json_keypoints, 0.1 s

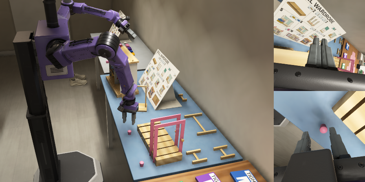R 401 -304 79, -1 0 -100, 83 -55 -1, 42. L 574 267 384, 63 -50 -60, 9 -72 69, 4. Base. Camera 125 -1505 962, 23 84 -49, 97 -25 1
{"right": {"points": [401.7, -304.3, 199.4, 374.5, -286.7, 79.7, 426.5, -321.1, 79.0]}, "left": {"points": [499.0, 326.7, 455.9, 575.3, 258.0, 392.5, 573.1, 275.6, 375.6]}, "base": [0.0, 0.0, 0.000]}

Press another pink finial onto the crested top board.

{"right": {"points": [399.0, -319.2, 177.2, 371.8, -303.7, 57.3, 425.6, -335.1, 57.2]}, "left": {"points": [498.9, 327.1, 456.2, 575.3, 257.4, 393.8, 572.9, 276.9, 375.0]}, "base": [0.1, 0.0, 0.000]}
